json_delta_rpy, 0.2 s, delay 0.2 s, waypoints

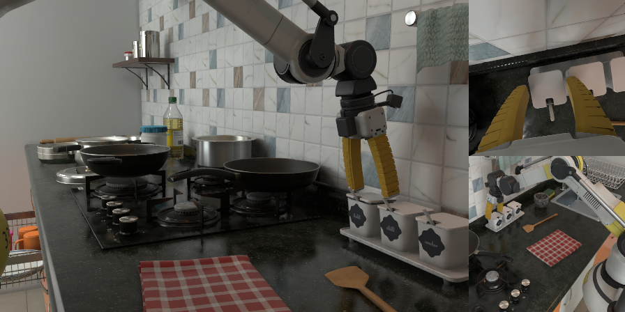R 819 -59 105, 23 -5 -97, -1 -100 5, 75. Camera 190 -722 300, 43 89 -14, 90 -44 0

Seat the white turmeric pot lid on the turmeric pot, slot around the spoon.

{"arm": {"position": {"x": -19.7, "y": 0.4, "z": 56.5}, "rotation": {"roll": 0.0, "pitch": 0.1, "yaw": 0.9}, "grip": 1.00}}
